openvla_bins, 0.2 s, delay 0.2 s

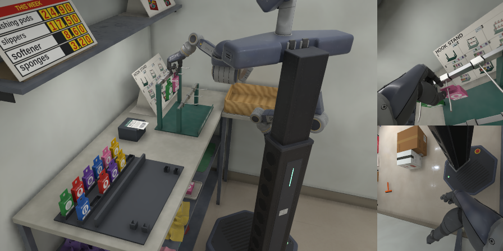R 528 108 1723, 86 25 44, -21 97 -15, 96, tips 15 -12 123, 21 106 124, 4 106 125, -13 107 122, -28 104 102. L -83 -301 1778, -7 84 54, 98 15 -11, 4, tips 15 -32 124, 16 -60 126, 7 -43 71, -10 -41 62, -22 -40 56. Base. Camera 944, 1 -86 -51

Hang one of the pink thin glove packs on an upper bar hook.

128 128 128 128 128 128 255 128 128 128 128 128 128 128 128 128 128 128 128 128 128 128 128 125 126 128 128 128 10 128 128 128 128 128 128 128 127 129 128 128 128 128 128 128 128 128 128
